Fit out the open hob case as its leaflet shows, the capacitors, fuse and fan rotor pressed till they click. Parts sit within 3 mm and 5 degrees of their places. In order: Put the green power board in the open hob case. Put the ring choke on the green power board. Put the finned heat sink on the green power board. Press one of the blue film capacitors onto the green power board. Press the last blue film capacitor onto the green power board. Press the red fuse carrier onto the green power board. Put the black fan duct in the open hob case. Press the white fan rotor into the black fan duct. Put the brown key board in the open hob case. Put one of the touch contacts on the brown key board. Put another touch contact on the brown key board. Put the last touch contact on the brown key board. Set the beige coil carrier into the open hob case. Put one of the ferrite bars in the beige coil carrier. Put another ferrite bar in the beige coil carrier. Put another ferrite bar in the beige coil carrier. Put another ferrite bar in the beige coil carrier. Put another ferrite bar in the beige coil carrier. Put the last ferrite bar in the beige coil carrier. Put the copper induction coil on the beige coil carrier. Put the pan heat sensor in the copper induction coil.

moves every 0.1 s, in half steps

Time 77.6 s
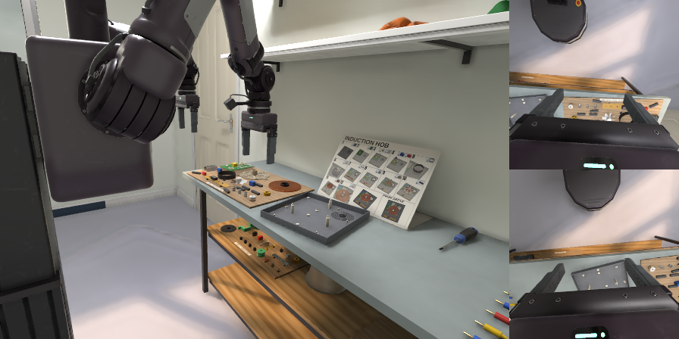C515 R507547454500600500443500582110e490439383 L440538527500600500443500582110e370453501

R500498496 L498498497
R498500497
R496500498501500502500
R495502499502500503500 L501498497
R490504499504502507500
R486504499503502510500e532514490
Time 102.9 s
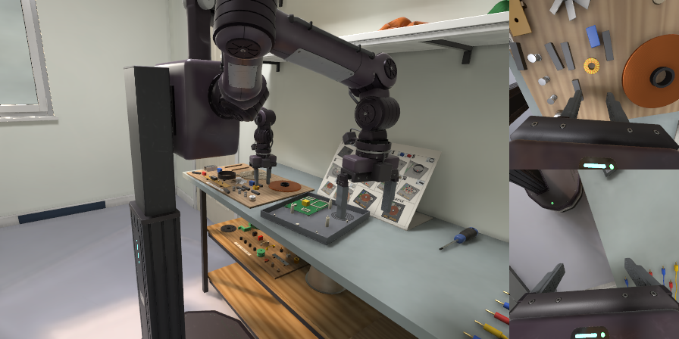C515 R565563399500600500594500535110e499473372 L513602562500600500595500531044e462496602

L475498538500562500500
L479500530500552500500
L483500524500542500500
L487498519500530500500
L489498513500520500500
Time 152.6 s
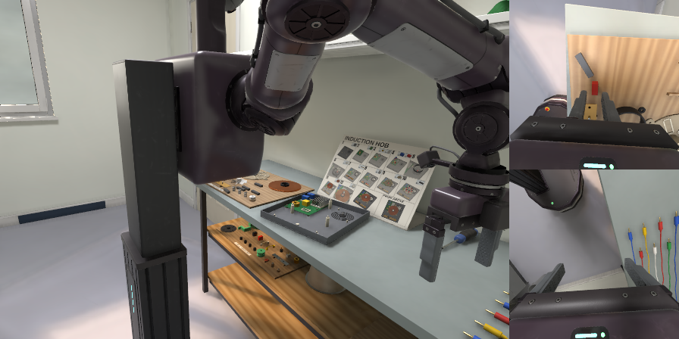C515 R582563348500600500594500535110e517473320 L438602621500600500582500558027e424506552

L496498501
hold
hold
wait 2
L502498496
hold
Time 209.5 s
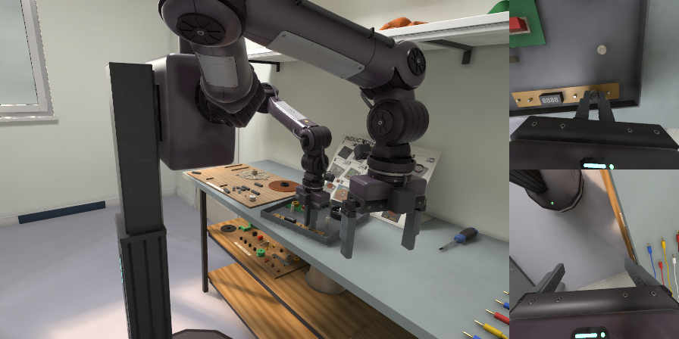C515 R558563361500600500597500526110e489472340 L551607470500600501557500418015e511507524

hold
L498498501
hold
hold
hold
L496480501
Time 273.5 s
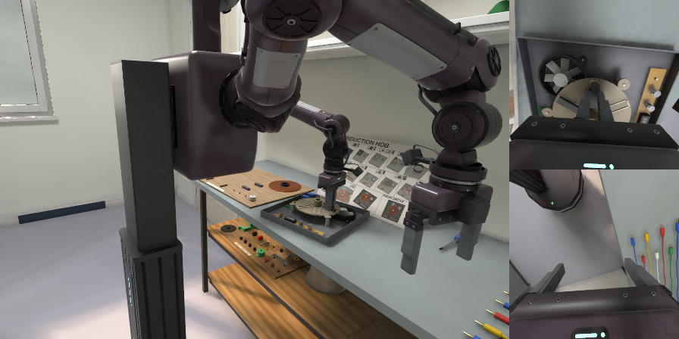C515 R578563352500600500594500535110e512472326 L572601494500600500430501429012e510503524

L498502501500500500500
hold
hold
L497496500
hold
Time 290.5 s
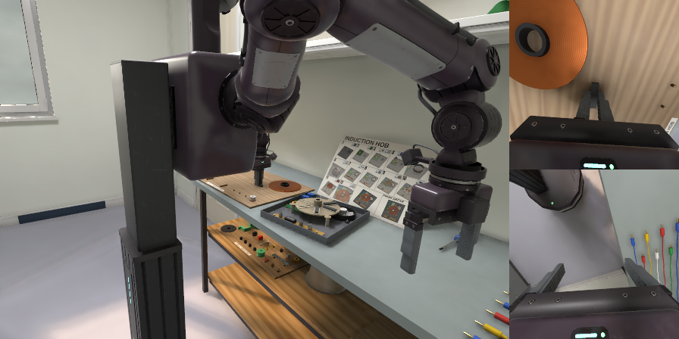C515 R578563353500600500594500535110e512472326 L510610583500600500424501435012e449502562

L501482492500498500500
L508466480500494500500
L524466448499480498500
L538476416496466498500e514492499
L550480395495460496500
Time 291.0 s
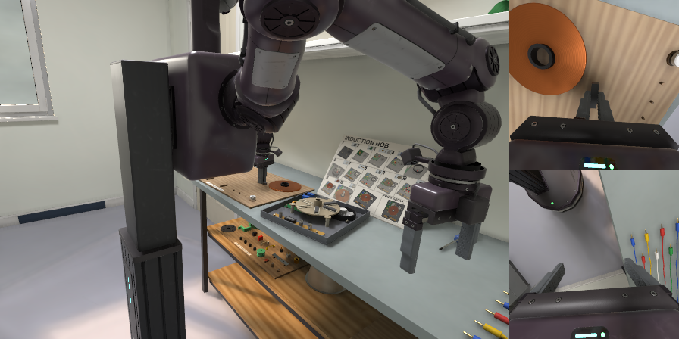C515 R578563353500600500594500535110e512472326 L515604572501600499434500425012e449500562

L557482387495458496500
L556486386493456497500
L556484383492454496500
L555484384492454496500
Re504502499 L555484384492454499500e564506486
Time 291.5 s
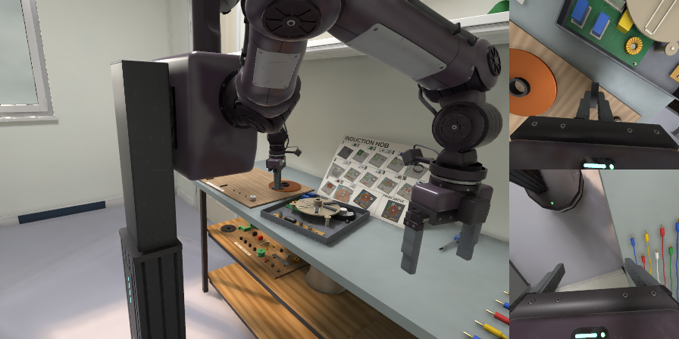C515 R578563353500600500594500535110e512472326 L531600541506600495470497405012e460503561

L555486384492454499500e572506483
L554488387492456499500
L552492394492458499500
L549494403492460499500
L539496418493466497500
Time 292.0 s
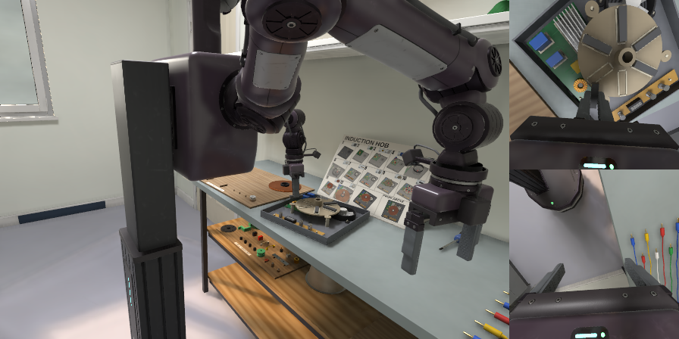C515 R578563352500600500594500535110e511472326 L546597511509599491510490401012e479506554

L529496435494474499500
L519498454497482500500
L512498472497488500500
L505500486
L500500497499498498500
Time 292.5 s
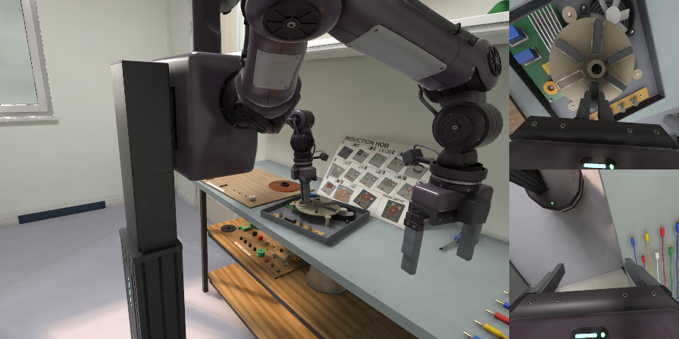C515 R578563352500600500594500535110e511472326 L552597499511599489526487404012e487509549

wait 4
L496498501
hold
L497498502
hold
hold
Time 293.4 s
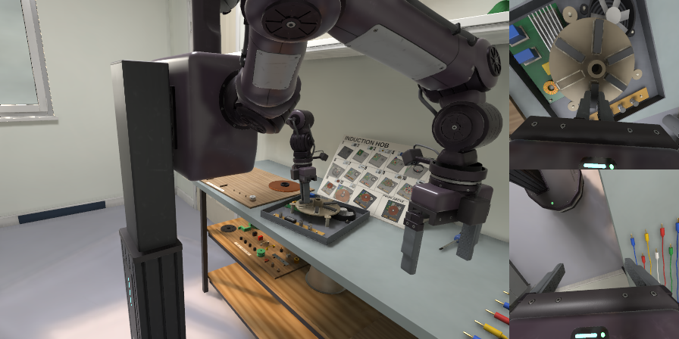C515 R578563352500600500594500535110e511472326 L552597500512599489526486404012e486509550

hold
L496508501
L496514501
L497512500
L497508500
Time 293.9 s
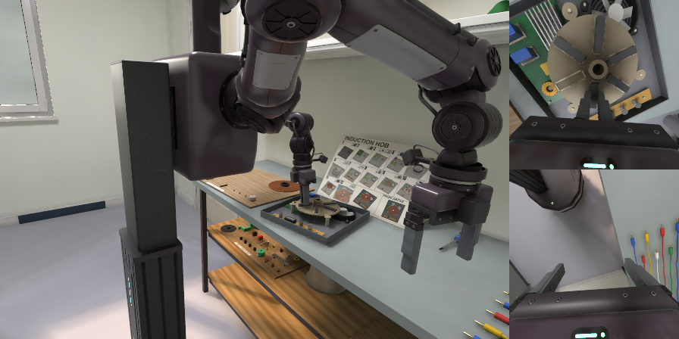C515 R578563352500600500594500535110e511472326 L551599500512599489526487404012e486510549

L496504501
L495500504501500502500
L492498503510500503500
L493500500516500506500
L494502499514500509500e539484472
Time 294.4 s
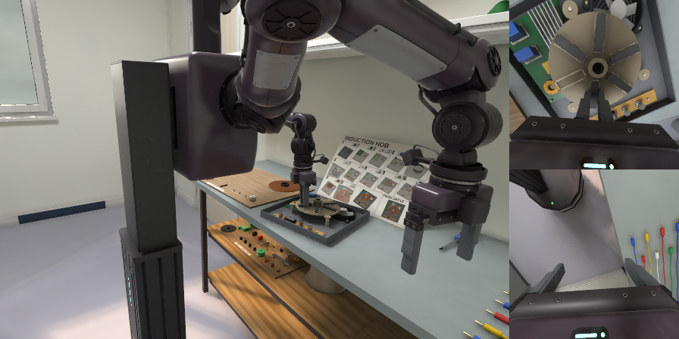C515 R578563352500600500594500534110e511472326 L551600500508600497526495404012e490510547

L494502499511500512500e539480469
L494502499505500511500e531482475
L496502498501500509500
L497502500
L497502500500500503500
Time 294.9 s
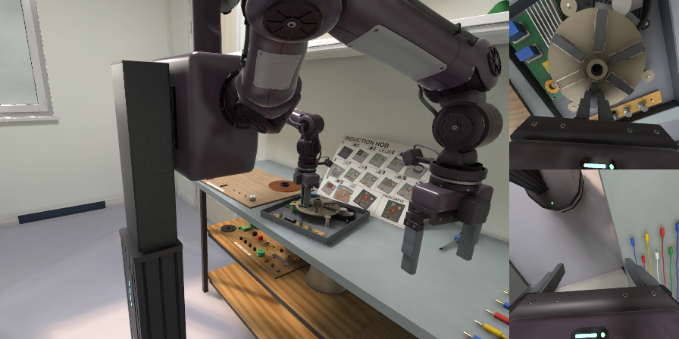C515 R578563353500600500594500535110e511472326 L551601500501600500527500404012e496506542

hold
L498500501
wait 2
L498502501500500500510
L498502501500500500508
hold
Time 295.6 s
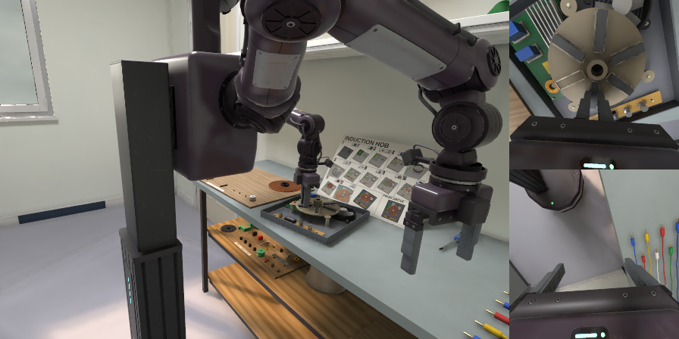C515 R578563352500600500594500535110e511472326 L551601500500600500527500404019e497506542

hold
L497498500
hold
hold
hold
hold
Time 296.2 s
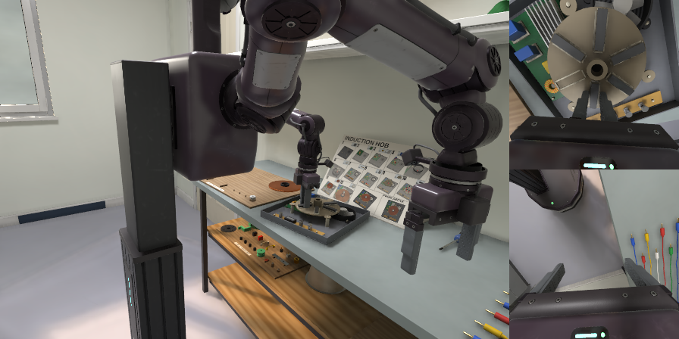C515 R578563352500600500594500535110e511472326 L551601500500600500527500404020e497506542

L496482508500496500500e501472502
L488468521500492500500e490450510
L471474555502478499500e467446526
L452490591500462500507e440468546
L443498613499452498500
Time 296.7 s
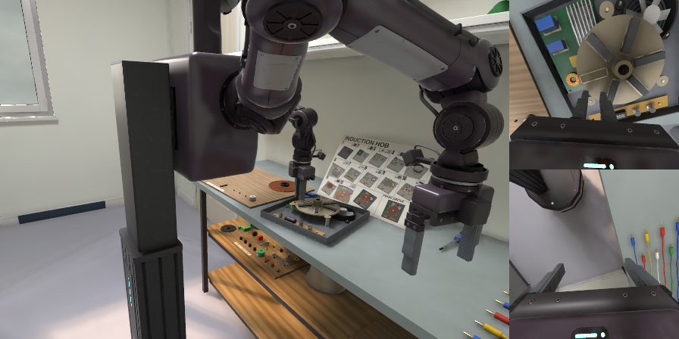C515 R578563352500600500594500534110e511472326 L546596511500600501543501410020e489497548

L439504620499450498500
L441504619500448500500
L441502617500448500500
L439502618500448500500
L437504617500450500500e421500520
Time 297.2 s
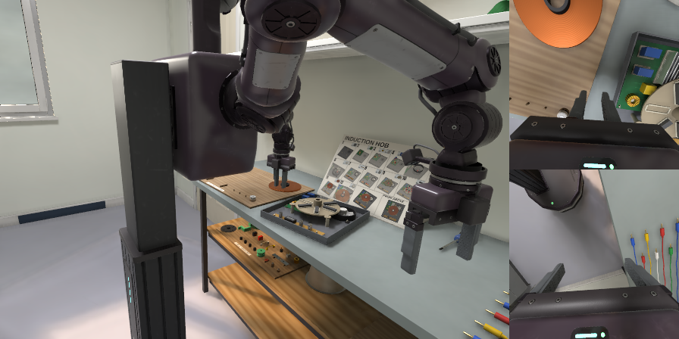C515 R578563352500600500594500535110e511472326 L530597544501600500581500441027e463499560

L431504614500450500500e426500514
L428504611500448500500e428504510
L422504608501446502500
L416504605501446502500
L411502599500446500500
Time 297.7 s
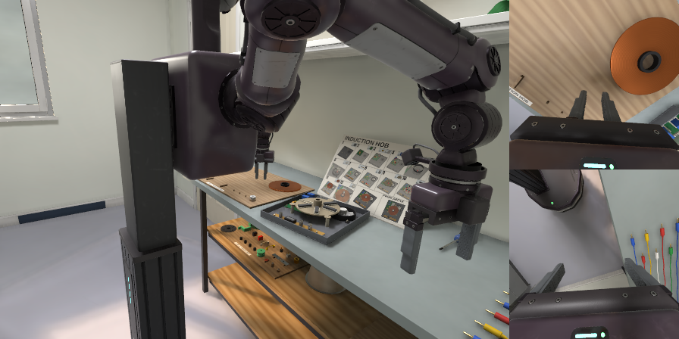C515 R578563353500600500594500535110e512472326 L512599571500600500598500482027e443500562

L405502591500446500500
L400504587502446499500
L396504582502448499500
L391504578500448500500
L389502572500448500500
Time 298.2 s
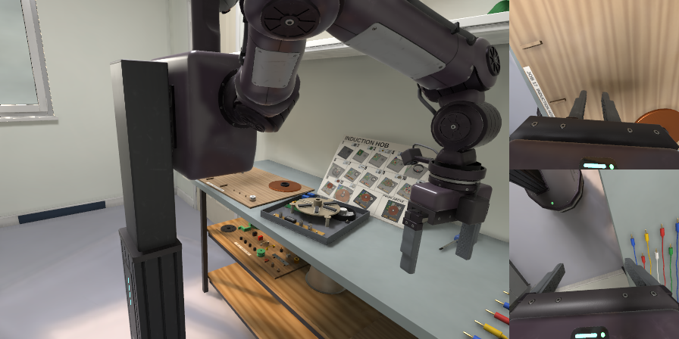C515 R578563353500600500594500535110e512472326 L482600598501600500593500537027e425503560

L386502565501448502500
L383504560501450502500
L383502560500450500500
L384502559500450500500
L389502555501452502500
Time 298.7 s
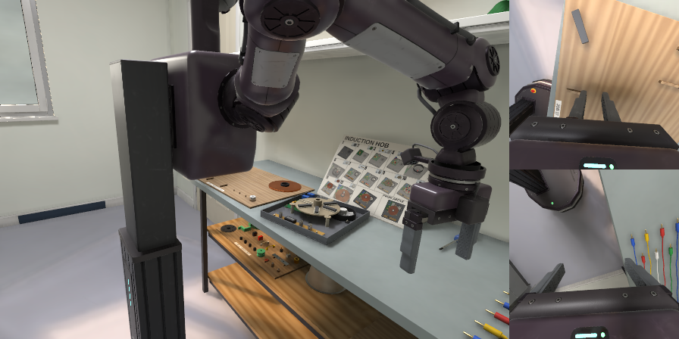C515 R578563353500600500594500535110e512472326 L450601615500600500564500577027e416505556

L396502550501454502500
L413502543500462500500
L430500533500472500500e522502506
L452500522501480502500e520498508
L469498515503486500500
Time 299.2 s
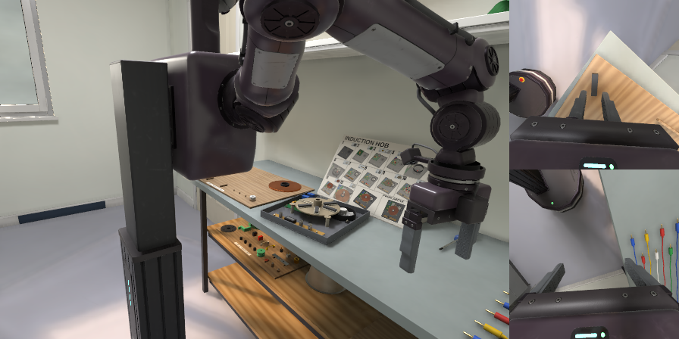C515 R578563353500600500594500535110e512472326 L428602627500600500536500593027e419506558

L485498506
L494498499500498500500
hold
hold
hold
hold
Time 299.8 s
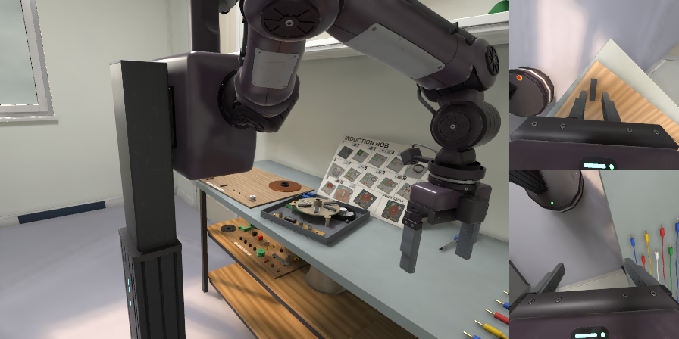C515 R578563353500600500594500535110e512472326 L426602628500600500533500594027e420506558

hold
L501496494
hold
L500498497
hold
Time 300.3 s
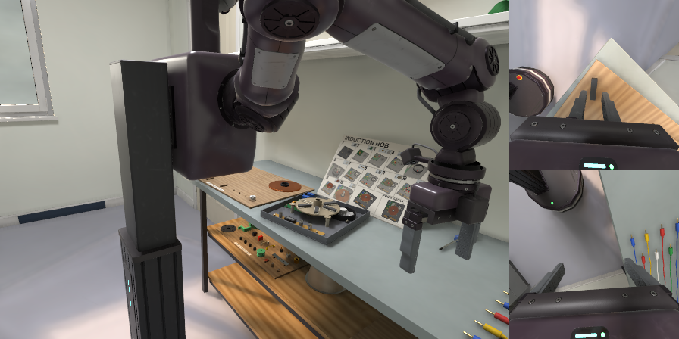C515 R578563353500600500594500535110e512472326 L426602627500600500533500594027e419506558

hold
L499516496
L501534494
L500536497500502500500
L500528497
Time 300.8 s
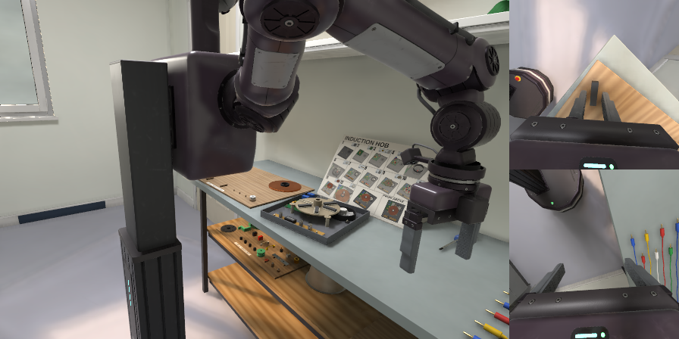C515 R578563353500600500594500535110e512472326 L427609627500600500534500594027e421508558

L500516497
hold
hold
L499496498500500500482
hold
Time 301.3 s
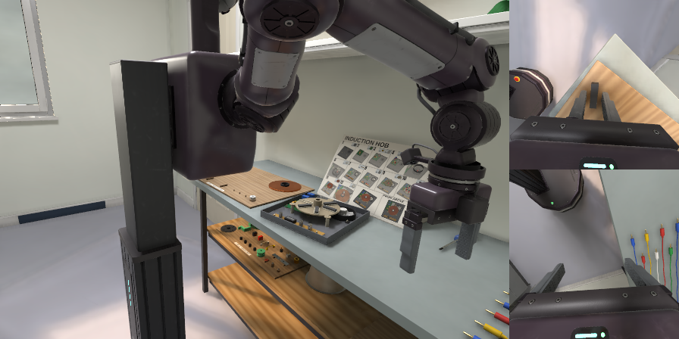C515 R578563353500600500594500535110e512472326 L427610627500600500534500594027e422509558

hold
hold
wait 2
L498498497500500500497
L498498497501500502497
L499498498501500502497
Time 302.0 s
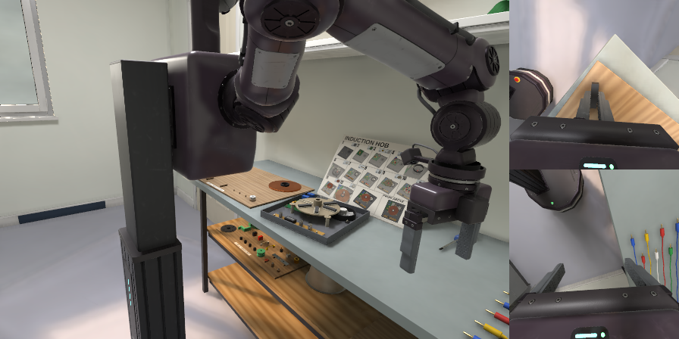C515 R578563353500600500594500535110e512472326 L427610627500600500534500594012e422509558

L500498497500500500497
L500498497502500499505
hold
L499498498500500500500
hold
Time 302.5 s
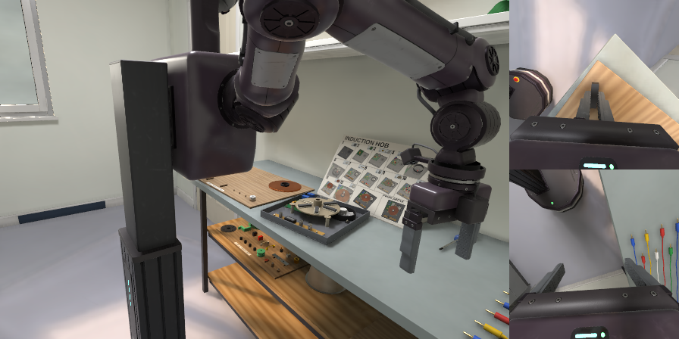C515 R578563353500600500594500535110e512472326 L427610627500600500534500594012e421508558

hold
hold
hold
L507480493
L522464486500502500500
L558470468500504497500
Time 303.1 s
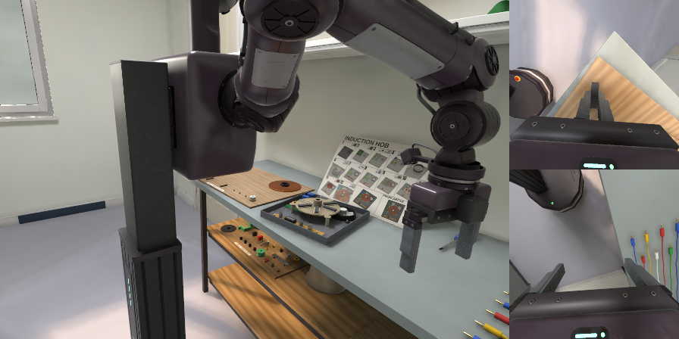C515 R578563353500600500594500535110e512472326 L428607626500600500534500594012e419507558

L591482449500508497500
L612488439500510497500
L619490436502510496500
L622492434502508496500
L620492433499508496500
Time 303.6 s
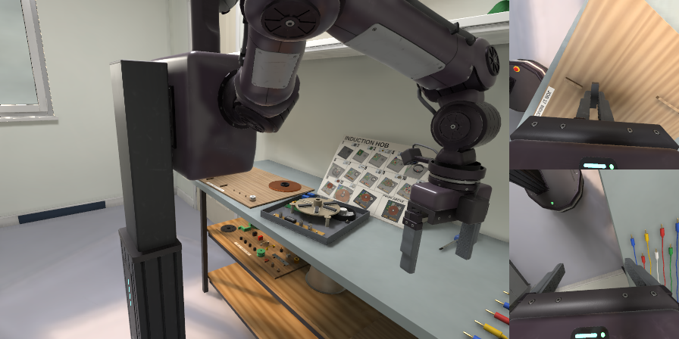C515 R578563353500600500594500535110e512472326 L459603611503600502542497591012e415505556

L618492432499510496500e532492514
L617492430499510496500e541490515
L614492425502510496500e543496516
L610492420502510496500e546498516
L607490416502510496500e552496514
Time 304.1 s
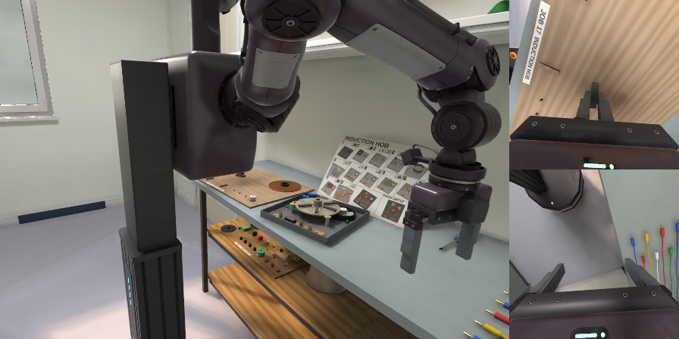C515 R578563353500600500594500535110e512472326 L491602591506600502550495586012e425504560

L604490412502510496500e561496513
L598492407500510497500e565496512
L593492403499510496500e567498508
L588492400502510496500e571498506
L584492395502510496500
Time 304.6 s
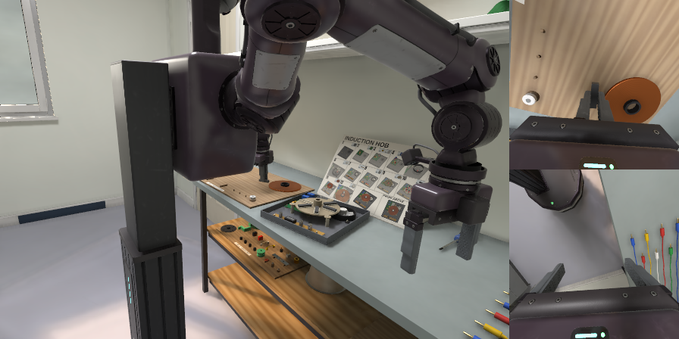C515 R578563353500600500594500535110e512472326 L516600568509600503557492582012e443503562

L581494390502510496500
L577494388500508497500
L574492387500508497500e593502485
L572492389502510496500e595500478
L568492392502510496500e593500472
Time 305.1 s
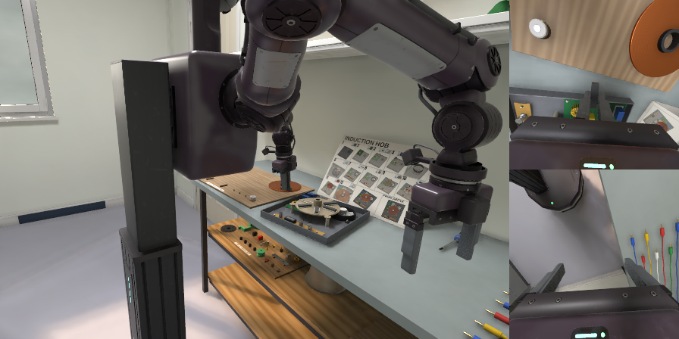C515 R578563353500600500594500535110e512472326 L540598535513599504564489576012e467504559

L562494398500508497500e587504467
L554494414500508497500e577502464
L542494432500506497500
L529494455500504497500
L516496471
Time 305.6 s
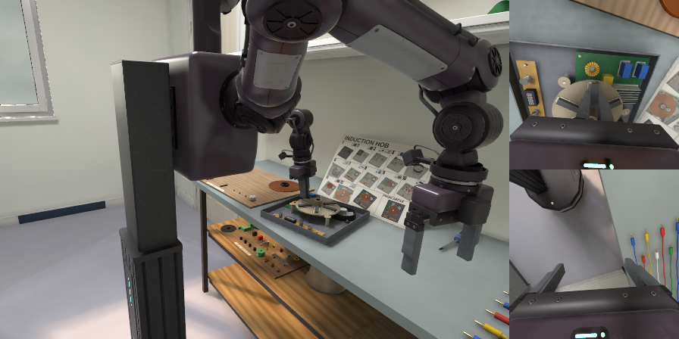C515 R578563352500600500594500535110e511472326 L554597513515599504569487571012e486504550

L505498486
hold
hold
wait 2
L497500502
L495500504
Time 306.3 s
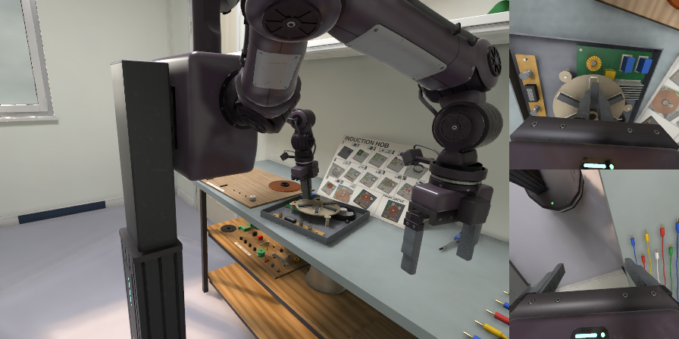C515 R578563352500600500594500535110e511472326 L555597512515599504569486571012e487505549

hold
hold
hold
L497506500
L497514500
L496512501
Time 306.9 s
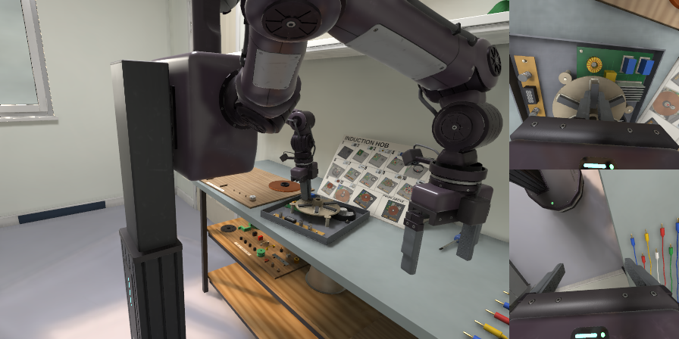C515 R578563352500600500594500535110e511472326 L555599512515599504569487571012e487506549

L496508501
L494504499
L493500500
L493498500495502506500
L492500503489502515500
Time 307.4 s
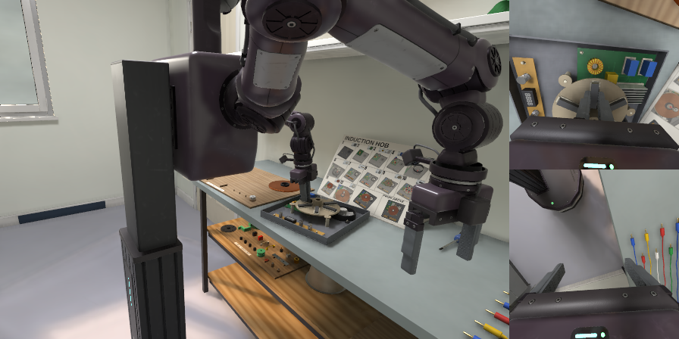C515 R578563352500600500594500535110e511472326 L554600512514599503569488571012e487506549

L492502503492500516500
L492502503498500514500
L494504502502500513500e532490477
L494504502504500512500
L496502501e523486484
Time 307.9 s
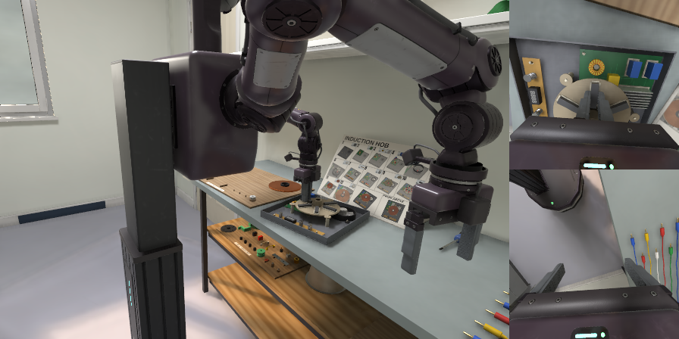C515 R578563352500600500594500534110e511472326 L554601512501600500570499571012e493505545

L496502501e513488491
hold
hold
hold
hold
L496500501501500502510
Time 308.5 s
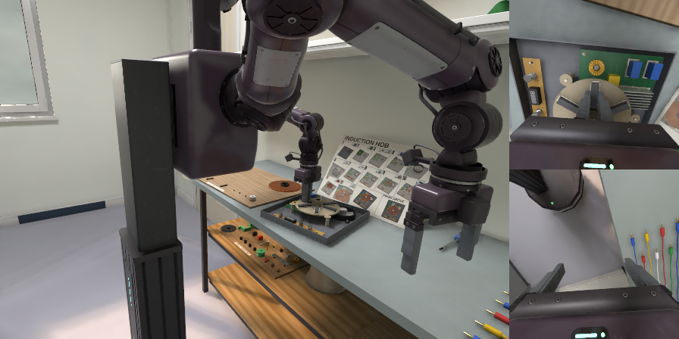C515 R578563352500600500594500535110e512471326 L554601512501600500570500571012e494503544

L496500501501500502508
hold
hold
hold
hold
